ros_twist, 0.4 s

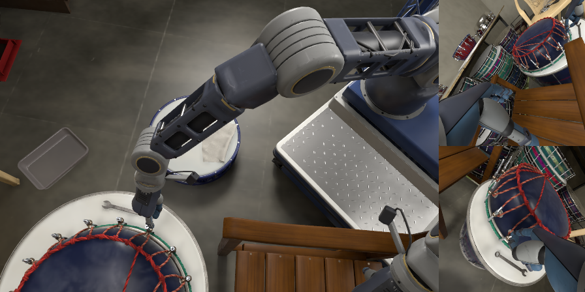R 796 -316 520, -23 -10 -97, 90 37 -25, 0, tips 27 65 79, 26 93 102, 5 34 54, -8 31 50. L 633 79 688, 0 0 -100, -100 0 0, 81, tips 13 10 103, 18 -89 104, 3 -89 105, -11 -90 102. Camera 823 -110 1306, -29 -26 -92, -76 65 5

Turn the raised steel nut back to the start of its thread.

right_twist: {linear: {x: 0.021, y: -0.021, z: 0.002}, angular: {x: 0.00, y: 0.00, z: 0.00}}
right_gripper: {position: 0.000}
right_thumb: {thumb_x: 0.000, thumb_y: 0.000, thumb_z: 0.000}
right_index: {index_x: -0.004, index_y: 0.002, index_z: 0.001}
right_middle: {middle_x: 0.000, middle_y: 0.000, middle_z: 0.000}
right_ring: {ring_x: 0.000, ring_y: 0.000, ring_z: 0.000}
left_twist: {linear: {x: 0.000, y: 0.000, z: 0.000}, angular: {x: 0.00, y: 0.00, z: 0.00}}
left_gripper: {position: 0.081}
left_thumb: {thumb_x: 0.000, thumb_y: 0.000, thumb_z: 0.000}
left_index: {index_x: 0.000, index_y: 0.000, index_z: 0.000}
left_middle: {middle_x: 0.000, middle_y: 0.000, middle_z: 0.000}
left_ring: {ring_x: 0.000, ring_y: 0.000, ring_z: 0.000}
